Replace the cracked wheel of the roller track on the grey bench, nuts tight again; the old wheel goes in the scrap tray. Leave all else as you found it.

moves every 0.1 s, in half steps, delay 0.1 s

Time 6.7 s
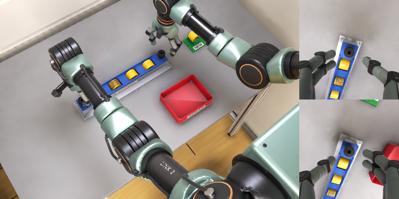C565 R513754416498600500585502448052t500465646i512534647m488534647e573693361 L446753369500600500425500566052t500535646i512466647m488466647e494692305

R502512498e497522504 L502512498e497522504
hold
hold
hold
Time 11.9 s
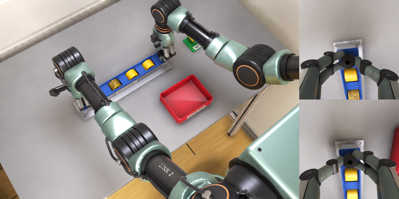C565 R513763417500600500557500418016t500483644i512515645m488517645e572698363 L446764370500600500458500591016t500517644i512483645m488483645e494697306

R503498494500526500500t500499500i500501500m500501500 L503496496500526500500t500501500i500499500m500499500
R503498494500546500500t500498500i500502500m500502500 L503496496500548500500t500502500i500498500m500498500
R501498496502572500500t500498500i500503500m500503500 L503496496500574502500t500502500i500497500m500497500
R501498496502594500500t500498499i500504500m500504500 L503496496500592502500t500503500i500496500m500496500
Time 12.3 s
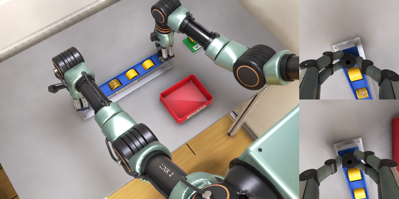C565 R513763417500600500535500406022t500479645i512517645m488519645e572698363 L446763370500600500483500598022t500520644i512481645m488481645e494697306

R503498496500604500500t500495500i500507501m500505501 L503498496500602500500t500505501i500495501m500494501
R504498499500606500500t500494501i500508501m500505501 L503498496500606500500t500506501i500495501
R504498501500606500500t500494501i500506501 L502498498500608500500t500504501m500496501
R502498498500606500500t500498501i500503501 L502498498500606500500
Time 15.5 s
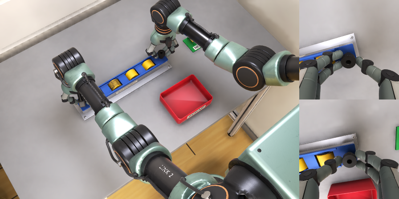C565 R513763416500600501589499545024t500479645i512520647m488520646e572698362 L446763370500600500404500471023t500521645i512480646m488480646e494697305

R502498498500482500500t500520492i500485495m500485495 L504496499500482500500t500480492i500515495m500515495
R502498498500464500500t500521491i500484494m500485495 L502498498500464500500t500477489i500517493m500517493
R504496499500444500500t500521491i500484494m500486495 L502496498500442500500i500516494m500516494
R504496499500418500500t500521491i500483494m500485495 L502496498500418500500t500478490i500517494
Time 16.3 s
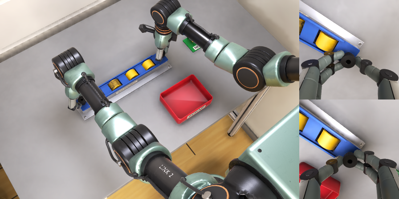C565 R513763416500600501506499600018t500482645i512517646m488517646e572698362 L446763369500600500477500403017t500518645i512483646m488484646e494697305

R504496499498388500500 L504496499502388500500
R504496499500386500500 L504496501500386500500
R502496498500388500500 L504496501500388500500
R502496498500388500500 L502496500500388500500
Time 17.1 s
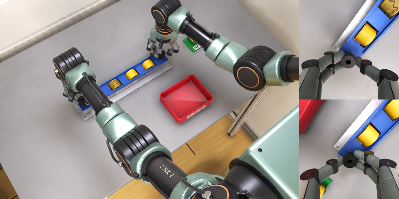C565 R514763417500600500400500509018t500482645i512517646m488517646e572698362 L446763369500600500597500475017t500518645i512483646m488484646e494698305

R502496498500386500500 L500496502500386500500
R500496498500388500500 L500496500502388500500
R500496498500390500500 L500496500502390500500
R500496498500388498500 L498496500500390500500
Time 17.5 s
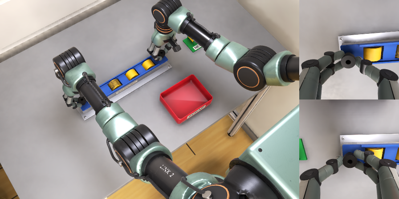C565 R514763417500600500426500433018t500482645i512517646m488516646e572698362 L446763370500600501584500554017t500518645i512483646m488484646e494698305

R500496498500386498500 L498496500500386500500
R501496496500386500500 L498496500500386500500
R501496496500386500500 L498496500500386500500
R501496496500386500500 L498494498500386500500
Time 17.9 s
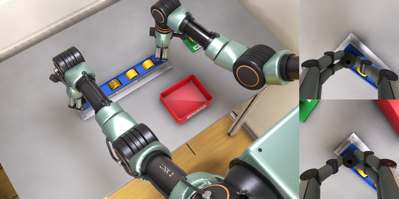C565 R513763417500600500499500400018t500482645i512517646m488516646e572698363 L446763370500600500517500598017t500518645i512483646m488483646e494697306

R501496496500394500500 L498494498502394500500
R503496496500434500500 L498496498502434502500
L500496498500474502500
R503498496500496500500
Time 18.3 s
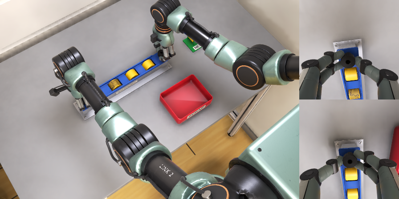C565 R513763417500600500557500418018t500482645i512517646m488516646e572697363 L446763370500600500458500591017t500517645i512483646m488483646e494697305

hold
hold
R503496496500504500500t500517493i500487495m500488496 L501496496502502500500t500484493i500513495m500512495
R505496497500510500500t500506498i500495499m500496499 L501496496502508500500t500494498i500505499m500504499
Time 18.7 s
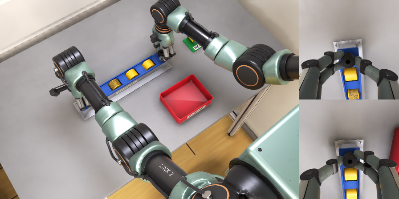C565 R513763417500600500557500418018t500482645i512517646m488516646e572697363 L446763370500600500458500591017t500517645i512483646m488483646e494697306

R505496497502526500500t500499500i500501500m500501500 L501496496500526500500t500501500i500499500m500499500
R505498497502548500500t500498500i500502500m500502500 L503496494500548500500t500502500i500498500m500498500
R505498497500574500500t500498500i500504500m500503500 L503496494500574500500t500503500i500497500m500497500
R502498498500594500500t500497500i500505500m500504500 L503498496500594500500t500503500i500496500m500496500
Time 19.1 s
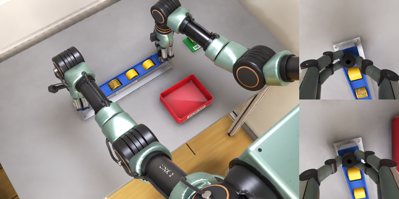C565 R513763417500600500534500406023t500479645i512518646m488518646e572698362 L446763370500600501482499598023t500521645i512481646m488481646e494697305

R502498498500602500500t500494499i500507500m500506500 L502498498500602502500t500506500i500494500m500493500
R502498498500604500500m500506500 L504498499500604502500
R504498499500604502500t500497500 L504498499500604500500
R502496498502604500500 L503498496500604500500
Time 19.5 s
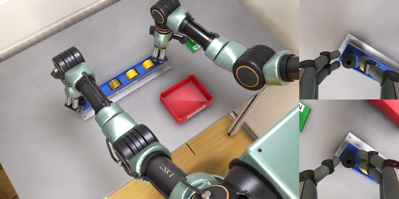C565 R513763417501600500461500408035t500473645i512525646m488524646e572698363 L446763370500600500554500584034t500526645i512475647m488475646e494697305

R502498498500606500500 L501496496500606500500i500499500
R500496498500606500500 L502498498500606500500
R502498498500606500500 L502498498500606500500
R502498498500606500500 L504498499500606500500
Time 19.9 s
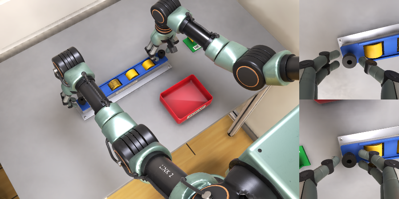C565 R513763417501600500407501462036t500473645i512526646m488526646e572698363 L446763370500600500598500522036t500527645i512474647m488474646e494697305

R504498499500604500500 L502496498500604500500
R504496499502606500500 L502496498500606500500
R502496498502606500500 L502496498502606500500
R500498498500604502500 L502498498502604500500
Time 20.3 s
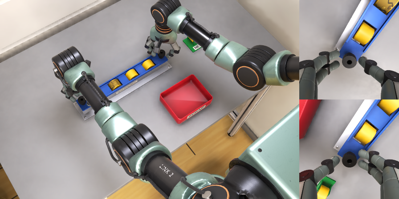C565 R513763417501600500407500537036t500473645i512526646m488526646e572698363 L446763370500600500585500448036t500527645i512474647m488474646e494697306

R502498498500606502500 L503498496500606502500
R504498499500604500500 L502498498500604502500
R502498498500606500500 L502498498500606500500
R502496498500606500500 L502496498500606500500
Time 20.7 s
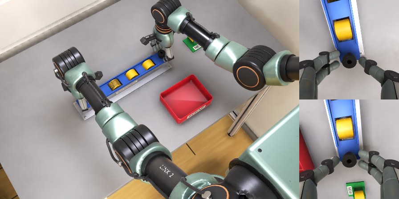C565 R513763417500600500460500592036t500473645i512526646m488526646e572698363 L446763370500600501524500403036t500527645i512474647m488474646e494698305

R502496498500604500500 L502496498500604502500
R502498498502606500500 L502498498500606502500
R502498498502606500500 L502498498500606500500
R503498496500608500500 L502496498500606500500
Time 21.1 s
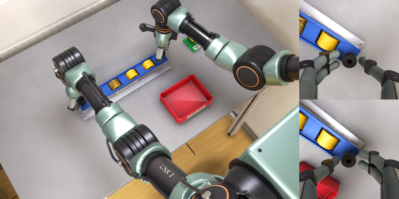C565 R513763417500600500536499593036t500473645i512526646m488526646e572698363 L446763370500600500449500414036t500527645i512474647m488474646e494697305

R502498498500604500500 L503496496500604500500
R502498498500598500500 L503498496500600500500
R502496498500560500500 L502498498500560500500
R502496498500524500500 L502496498500524502500
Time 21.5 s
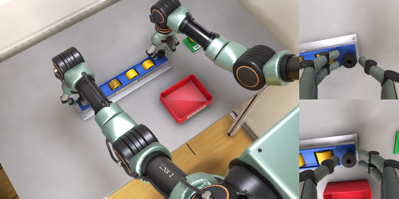C565 R513763417501600500588500547036t500473645i512526646m488526646e572698363 L446763370500600500405501469036t500527645i512474647m488474646e494697305

L502496498
L502498498500500500500
hold
hold
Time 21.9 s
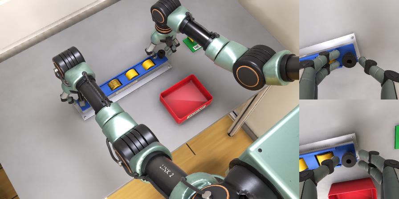C565 R513763417501600500590499543036t500473645i512526646m488526646e572698363 L446763370500600500404500473036t500527645i512474647m488474646e494697305

Rt500504500i500496500m500497500 L502498498500498500500t500496500i500504500m500503500
R502498498500498500500t500511500i500489500m500489500 Lt500489500i500511500m500511500
R502498498500496500500t500505499i500496499m500497500 L503496496500496500500t500495498i500504499m500504499
R502498498502494502500t500502500i500498500m500499500 L503496496500494500500t500498500i500502500m500501500
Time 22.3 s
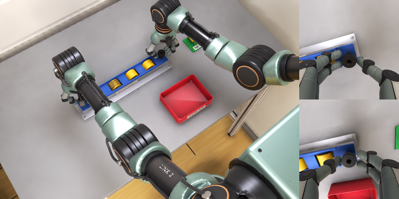C565 R513763417501600500590499544025t500479646i512520647m488520646e572698363 L446763370500600500404500472025t500521646i512480647m488479646e494697306

R502498498502490500500t500499500i500496500m500496500 L503498496500490500500i500504500m500504500
R502498498500482500500i500497500m500496500 L504498499500482500500t500502501i500504501m500503501
R502496498500464500500i500496500 L502498498500464500500i500504500m500504500
R503498496500444500500t500505498i500497499m500498499 L500496498502444500500t500496499i500502499
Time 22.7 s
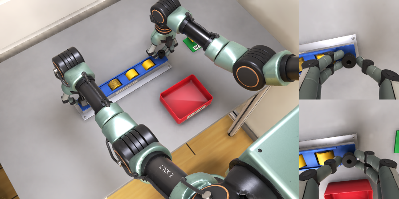C565 R513763417500600500585499553023t500478646i512518646m488518646e572698363 L446763369500600500408500461023t500522646i512483647m488482647e494697305

R503498496500418500500t500515495i500491497m500492497 L501496496502418500500t500487496i500508497m500507497
R501498496500398500500t500523491i500484494m500486495 L501498496500398500500t500482493i500512495m500512495
R502498498500390500500t500522491i500483493m500485494 L500498498500390500500
R502496498500386500500i500482493m500483494 L502496498500386500500t500485494i500513495m500513495
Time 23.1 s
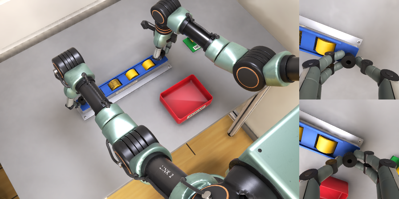C565 R513763416500600501527499596018t500482645i512517646m488516646e572698362 L446763369500600500458500409019t500519645i512484646m488483646e494698305

R502496498500388500500i500481493 L502496498500388500500t500483493i500515494m500514495
R502498498500386500500 L502496498500386500500t500484494i500514495
R502498498500388500500 L502496498500388500500t500483493
R502498498498388500500 L502496498500388500500t500481492i500516494m500516494
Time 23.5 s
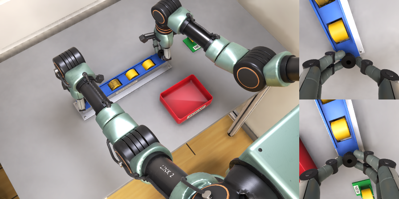C565 R514763417500600501447499585018t500482645i512516646m488516646e572698362 L446763369500600500539500408018t500519645i512485646m488483646e494698305

R502498498498390500500 L500496498500390500500t500478490i500517493m500517493
R502498498500388500500 L500496498500388500500t500481492i500515494m500516494
R502498498500388500500 L501496496502388500500t500483493i500513495m500514495
R503498496500388500500 L503496496502388500500t500481492i500515494m500515494
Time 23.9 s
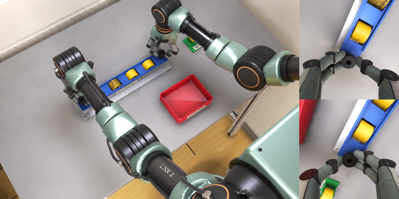C565 R514763417500600500402500518018t500482645i512516646m488516646e572698362 L446763370500600500594500466018t500519645i512485646m488483646e494698305

R502498498500388500500 L503496496500388498500t500478490i500517493m500517493
R502498498500386500500 L503496496500386498500
R502498498500390498500 L503496496500390500500
R503498496502388500500 L503496496500388500500
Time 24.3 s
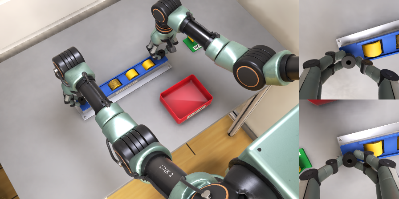C565 R513763417500600500419500441017t500482645i512516646m488516646e572698363 L446763370500600501589500545018t500519645i512485646m488483646e494698305

R503498496500386500500 L502498498500386500500
R502498498500386500500 L503496496500386500500
R502498498500384500500 L503496496500386498500
R502498498500386500500 L502498498500386498500
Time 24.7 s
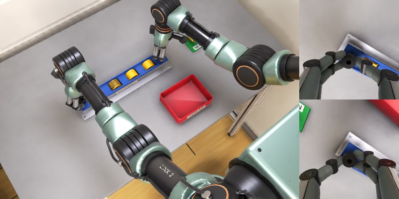C565 R513763417500600500489500401018t500481645i512516646m488515646e572698363 L446763370500600501527499596018t500519645i512485646m488483646e494698305

R502498498502388500500 L502496498500386500500
R502498498502396500500 L502496498500396500500
R502498498500432500500 L502496498500432500500t500481492i500514494m500515494
R502498498500474500500 Lt500482493i500513495m500514495
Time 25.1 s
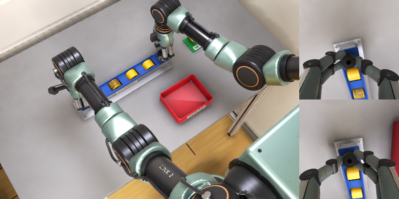C565 R513763417500600500553500415018t500481645i512516646m488515646e572698363 L446763370500600500462500593018t500519645i512485646m488483646e494697305

L504498499500496500500t500485494i500511496m500512496
hold
Rt500516493i500486494m500488495 Lt500489496i500508497m500509497
R504498499500502500500t500506498i500495498m500496498 L504498499500502500500t500496499i500503499m500503499
R504498499500508500500t500499500i500501500m500501500 L504498499500508500500t500501500i500499500m500499500
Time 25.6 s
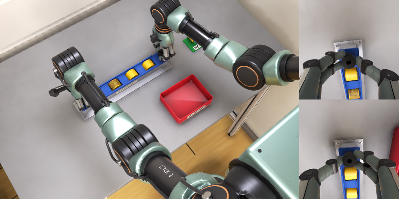C565 R513763417500600500557500418018t500481645i512516646m488516646e572697363 L446763370500600500458500591019t500520645i512485646m488483646e494697306

R504498499500526500500t500498500i500502500m500502500 L502498498500526500500t500502500i500498500m500498500
R504498499500548500500t500497500i500503500m500503500 L503498496500546500500t500503500i500497500m500497500
R502498498500572500500t500497500i500504500m500504500 L503498496500572500500t500503500i500496500m500496500
R502498498502594500500t500494500i500508500m500508500 L502496498502594500500t500506500i500492500m500494500
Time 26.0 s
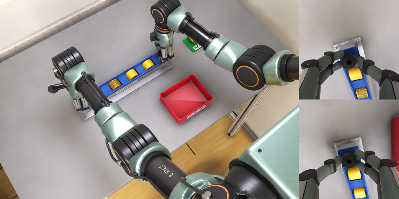C565 R513763417500600500526500403025t500477645i512520646m488519646e572698363 L446763369500600500491500600026t500523645i512481646m488480646e494697305

R502498498502602500500t500496500 L502496498502602502500t500504500
R503498496500604500500 L503498496500606502500t500502500m500496500
R503496496500606502500 L502498498500608500500
R502496498500606502500 L502496498500604500500i500499500
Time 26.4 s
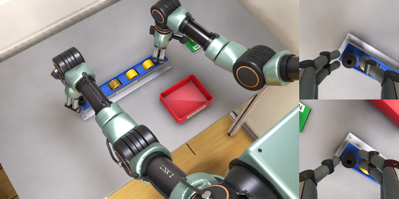C565 R513763417500600500461500408036t500473645i512526646m488526646e572698363 L446763369500600500555500584035t500527645i512475646m488475646e494698305

R502498498500606500500 L502496498500604502500
R502498498500604500500 L502498498500604502500
R502498498500604500500 L502498498500604500500
R502498498500606500500 L503498496500606500500
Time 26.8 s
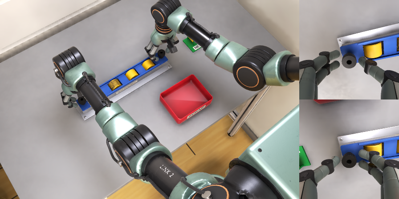C565 R513763417500600500404500471036t500473645i512526646m488526646e572698362 L446763370500600500599500513036t500527645i512474646m488474646e494698305

R502496498500606500500 L502496498500606500500
R502498498500608500500 L502496498500608500500
R502498498500606500500 L502496498500606500500
R502498498502606500500 L502498498500606500500
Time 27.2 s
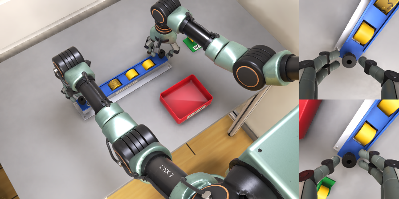C565 R513763417501600500412501547036t500473645i512526646m488526646e572698363 L446762370500600500579500439036t500527645i512474646m488474646e494698305

R502498498502604500500 L502498498500604500500
R502498498500604502500 L500498498500604500500
R502496498500606502500 L501496496500606502500
R502496498500606500500 L502496498502606502500
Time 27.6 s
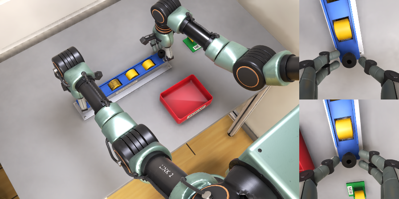C565 R513763417500600500460500592036t500473645i512526646m488526646e572698363 L446763369500600500524500403036t500527645i512474646m488474646e494697305

R502498498500604500500 L504498499500604500500
R502498498500606500500 L502498498500604500500
R502498498500606500500 L502498498500606500500
R502496498500606500500 L502498498500606500500
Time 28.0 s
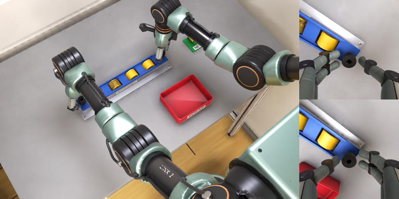C565 R513763417500600500536500593036t500473645i512526646m488526646e572698363 L446762370500600501450501413036t500527645i512474646m488474646e494698305

R502498498500606500500 L502496498500608502500
R502498498502600500500 L502496498500600502500
R502498498502564500500 L503498496500564500500
R503498496500522500500
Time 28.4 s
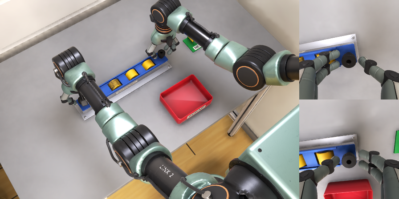C565 R513763417500600500589500546036t500473645i512526646m488526646e572698363 L446763370500600500405500469036t500527645i512474646m488474646e494698305

hold
hold
R502498498500498500500t500504500i500496500m500497500 Lt500496500i500504500m500503500
Rt500511500i500489500m500489500 L504496501500498500500t500489500i500511500m500511500
R502496500500496500500i500489500 L504496501500496500500t500495498i500504499m500504499
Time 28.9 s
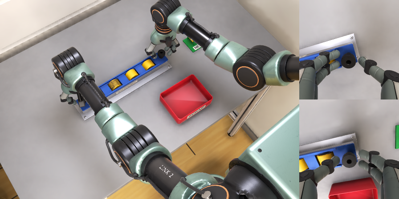C565 R513763417500600500591500542035t500474645i512526646m488526646e572698363 L446763369500600500404500473034t500526645i512475646m488474646e494698305

R502496500500494500500t500505499i500496499m500496500 L504498499500494500500t500498500i500502500m500501500
R504498501500490500500t500511495i500493497m500494498 L504498499500490500500t500501500i500504500m500504500
R504498499500482500500t500519490i500488494m500488494 L504496499500482500500t500501501i500504501m500503501
R504498499500464500500t500520490i500487494m500486494 L502496498500464500500i500504500m500504500
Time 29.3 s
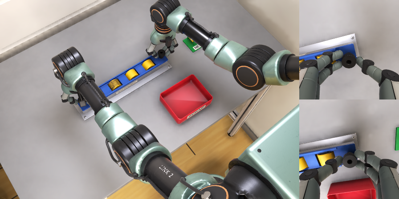C565 R513763417501600500588500548020t500481645i512518646m488518646e572697363 L446763370500600500406500467024t500522645i512482646m488481646e494697305

R504496499500442500500t500522490i500484494m500485494 L502498498500442500500t500496499i500502499
R504494499500418502500i500485495 L501498496500418500500t500490497i500506498m500505498
R504496499500398502500t500521491 L501496496500398500500t500488496i500508497m500507497
R504496499502390500500 L503496496500392500500t500487495i500510496m500509496
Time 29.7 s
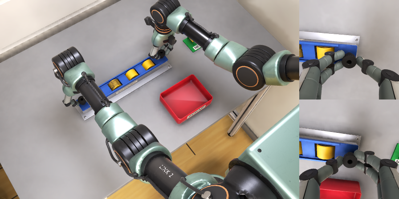C565 R513763416500600500562500578018t500482644i512517645m488517645e572698363 L446763369500600500426501433020t500521645i512484646m488483646e494697305

R504496501502388500500 L502496498500390500500t500486494i500512495m500511496
R504496501500388500500 L502496498500388500500t500484493i500514494m500513495
R504496501500386500500 L504496499500386500500t500487495i500512496m500511496
R502496500500388500500 L504496499500388500500t500485494i500513495m500512496
